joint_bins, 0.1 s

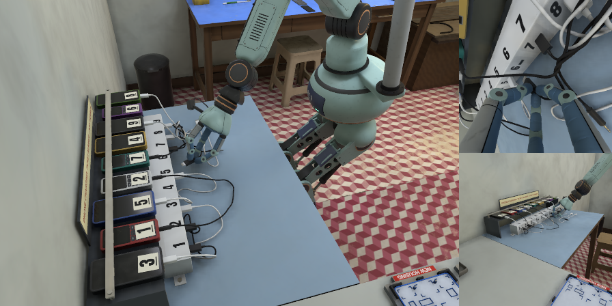R joints -32 36 96 69 -8 123, 573 359 39, 60 31 -74, -74 -15 -66, 6, tips 0 -14 147, 8 5 147, -8 5 147. Torso joints 203. Base. Camera 655 1061 672, -18 -73 -66, -97 25 0

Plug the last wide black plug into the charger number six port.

124 131 124 148 116 124 0 128 128 128 128 128 128 128 128 128 128 128 128 128
